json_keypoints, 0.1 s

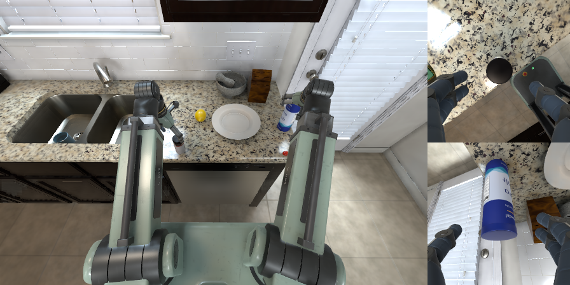R 609 -361 214, 61 -21 -77, 33 94 0, 103, tips 0 -61 146, 12 60 147, -12 60 147. L 495 177 151, 13 -11 -99, -65 -76 0, 85, tips 0 52 145, 12 -50 147, -12 -50 147. Camera 33 0 727, 58 0 -81, 1 -100 0
{"right": {"points": [536.2, -336.4, 305.9, 589.1, -419.6, 213.9, 629.4, -303.4, 214.2], "thumb": [0.0, -60.5, 145.8], "index": [11.5, 59.5, 146.8], "middle": [-11.5, 59.5, 146.8]}, "left": {"points": [478.9, 189.9, 269.2, 460.6, 137.0, 150.9, 528.7, 216.7, 151.1], "thumb": [0.0, 51.6, 145.5], "index": [11.5, -50.3, 146.9], "middle": [-11.5, -50.3, 146.9]}}

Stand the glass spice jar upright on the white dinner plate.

{"right": {"points": [548.2, -340.4, 291.2, 602.7, -418.7, 199.2, 639.6, -312.5, 199.5], "thumb": [0.0, -52.5, 145.8], "index": [11.5, 52.5, 146.8], "middle": [-11.5, 52.5, 146.8]}, "left": {"points": [480.8, 187.8, 249.6, 466.0, 138.9, 131.2, 527.1, 210.5, 131.5], "thumb": [0.0, 42.6, 145.5], "index": [11.5, -44.3, 146.9], "middle": [-11.5, -44.3, 146.9]}}
